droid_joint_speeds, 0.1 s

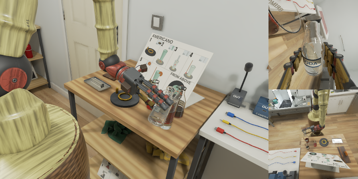R joints -3 23 26 124 -82 73 -79, 397 -240 163, -4 -95 -31, -31 -28 91, 54. Torso joints 258. Base. Camera -89 -466 535, 70 51 -50, 61 -79 6

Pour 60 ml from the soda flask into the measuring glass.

[-0.15, 0.07, 0.14, -0.15, 0.13, 0.08, 0.80, 0.66, 0.000, 0.000, 0.000, 0.00]
